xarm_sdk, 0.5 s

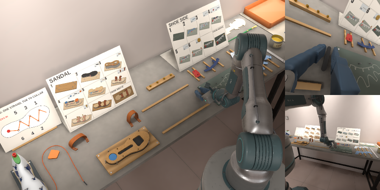R 654 -136 35, 81 14 -57, 27 -95 16, 21. Base. Camera -394 540 1354, 63 -20 -75, -30 -95 0
arm.set_servo_cartesian([653.5, -135.7, 35.2, 164.4, -53.7, 28.8])
arm.set_gripper_position(194)
base.move(0.0, 0.0, 0.0)

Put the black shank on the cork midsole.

arm.set_servo_cartesian([656.0, -132.6, 19.1, 164.1, -53.8, 29.1])
